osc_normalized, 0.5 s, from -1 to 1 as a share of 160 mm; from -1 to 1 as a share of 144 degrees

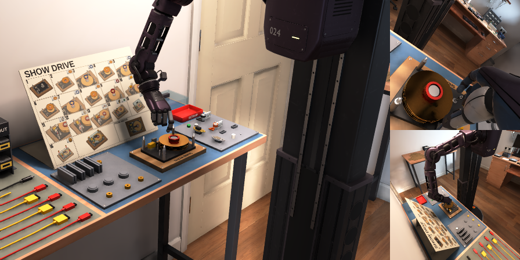R 147 -429 84, -1 2 -100, 3 100 2, 39, tips 13 4 102, 12 73 98, 5 37 62, -9 33 56, -18 32 50. Base. Camera 1024 763 754, -59 -69 -41, -78 63 6

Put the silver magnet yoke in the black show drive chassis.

[-0.602, 0.165, 0.002, -0.003, -0.002, -0.272, 0.32, 0.000, 0.051, -0.042, 0.007, -0.078, -0.018, 0.000, 0.000, 0.000, 0.000, 0.000, 0.000, 0.000, 0.000, 0.000, 0.000, 0.000, 0.000]
